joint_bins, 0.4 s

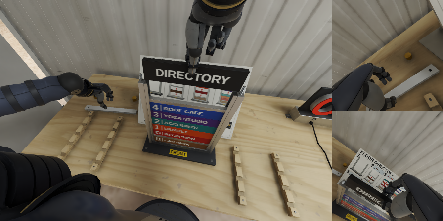R joints 126 10 -78 105 93 -95 87, 384 80 381, -2 2 -100, 98 19 -1, 6, tips 16 34 124, 25 55 126, 9 55 124, -9 34 65, -21 40 53. L joints 109 99 -122 120 52 -53 51, 433 469 61, 0 0 -100, -96 -28 0, 37, tips 15 -21 124, 24 -73 125, 6 -73 125, -10 -40 66, -21 -39 60. Torso joints 576. Base. Head 23 50. Camera 121 30 543, 59 25 -76, 39 -92 0

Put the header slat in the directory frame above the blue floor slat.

124 128 125 134 124 131 133 0 128 128 128 128 128 128 128 128 128 128 128 128 128 128 128 128 128 128 128 128 128 128 97 128 128 128 128 128 128 128 128 128 128 128 128 128 128 128 128 128 128 128 128 128
